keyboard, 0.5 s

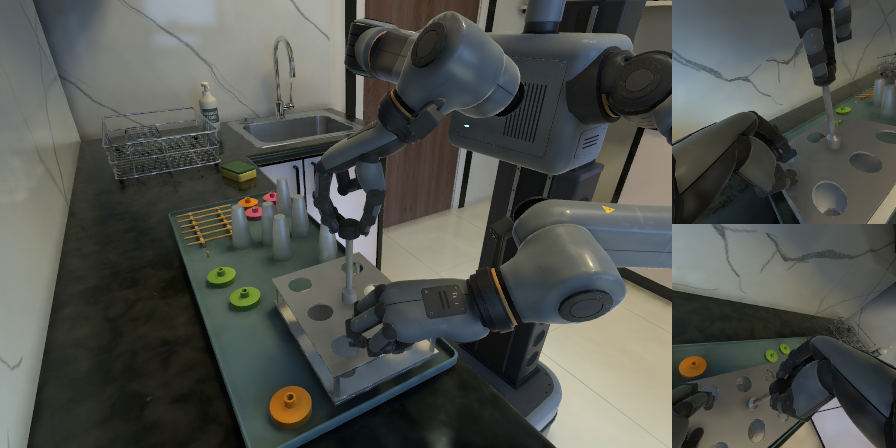R 13 236 438, 0 100 -1, -92 0 38, 20, tips 18 27 124, 25 64 125, 6 64 125, -14 43 56. L 46 346 352, -38 86 34, 92 32 20, 22, tips 17 -28 124, 25 -66 125, 6 -67 124, -13 -40 67. Base. Camera 428, -1 48 88, 100 2 0

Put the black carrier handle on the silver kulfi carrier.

R> r2 q2 z4 thumb -1 -20 5 index 1 14 4 middle 0 13 4 L> z6 thumb -1 1 0
